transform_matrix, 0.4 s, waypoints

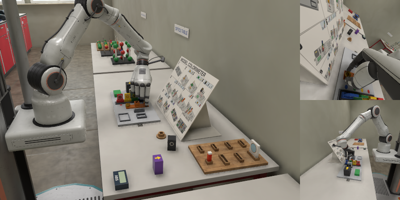R 505 210 40, -1 0 -100, -26 -96 0, 8, tips 17 45 177, 26 86 178, 10 62 98, -14 58 88, -31 58 79. Base. Camera 245 -1022 592, 21 89 -40, 97 -23 -1
matrix: 0.965 -0.262 -0.009 0.505 -0.262 -0.965 -0.001 0.210 -0.008 0.004 -1.000 0.040; gripper: 0.008; thumb: 0.017 0.045 0.177; index: 0.026 0.086 0.178; middle: 0.010 0.062 0.098; ring: -0.014 0.058 0.088; little: -0.031 0.058 0.079
base: 0.000 0.000 0.000

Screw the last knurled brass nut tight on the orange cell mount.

matrix: 0.965 -0.263 -0.008 0.506 -0.263 -0.965 0.000 0.210 -0.008 0.003 -1.000 0.040; gripper: 0.014; thumb: 0.021 0.041 0.177; index: 0.022 0.091 0.179
